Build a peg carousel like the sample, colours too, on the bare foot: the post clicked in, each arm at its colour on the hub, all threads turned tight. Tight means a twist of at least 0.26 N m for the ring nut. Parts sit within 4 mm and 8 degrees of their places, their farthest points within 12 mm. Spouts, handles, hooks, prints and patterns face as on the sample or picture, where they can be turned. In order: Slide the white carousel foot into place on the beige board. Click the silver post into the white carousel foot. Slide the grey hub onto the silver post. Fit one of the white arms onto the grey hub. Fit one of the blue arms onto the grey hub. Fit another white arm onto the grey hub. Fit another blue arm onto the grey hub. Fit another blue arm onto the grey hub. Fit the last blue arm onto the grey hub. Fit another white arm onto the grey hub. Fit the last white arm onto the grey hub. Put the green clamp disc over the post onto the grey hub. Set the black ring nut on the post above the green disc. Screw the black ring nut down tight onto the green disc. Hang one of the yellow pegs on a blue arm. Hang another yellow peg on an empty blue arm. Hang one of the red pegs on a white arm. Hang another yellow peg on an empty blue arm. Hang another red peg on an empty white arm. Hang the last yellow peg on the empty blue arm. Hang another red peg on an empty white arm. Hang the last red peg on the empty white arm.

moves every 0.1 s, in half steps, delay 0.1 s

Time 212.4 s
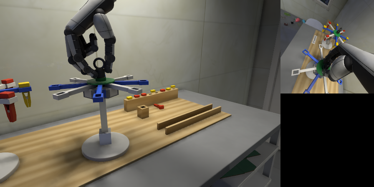C517 R468516374522598502404522483020t521545676i534586677m509587677r486557587l470557578e562431313

R502494501501574502500r500501496l500501497
R501494502502570501500r500501496l500501497
R501494502502568501500
R502494501502568501500r499501497l500501498
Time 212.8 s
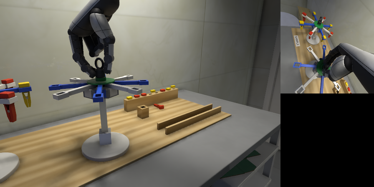C517 R468516374519598491409521536020t521545676i534586677m509587677r486558583l470558575e566427307

R504494501502568499500
R503494503502570499500r500502498l500501498
R503494503502570499500
R504494501502572499500
